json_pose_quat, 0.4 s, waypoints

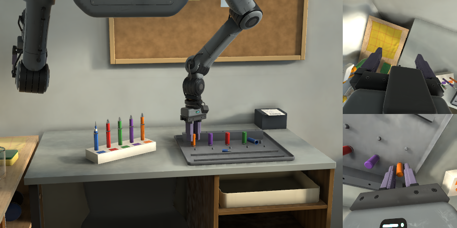R 395 -260 42, 0 0 -100, -50 87 0, 27. L 466 368 326, 40 19 -90, 17 -98 -13, 94. Base. Camera -1459 81 579, 96 -13 -23, -14 -99 0
{"right": {"position": [0.395, -0.260, 0.042], "rotation": [0.000, -0.257, 0.966, 0.001], "gripper": 0.027}, "left": {"position": [0.466, 0.368, 0.326], "rotation": [0.080, -0.971, -0.071, -0.212], "gripper": 0.094}, "base": [0.000, 0.000, 0.000]}

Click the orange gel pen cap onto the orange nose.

{"right": {"position": [0.395, -0.260, 0.040], "rotation": [0.001, -0.257, 0.966, 0.001], "gripper": 0.000}, "left": {"rotation": [0.081, -0.971, -0.070, -0.213]}}
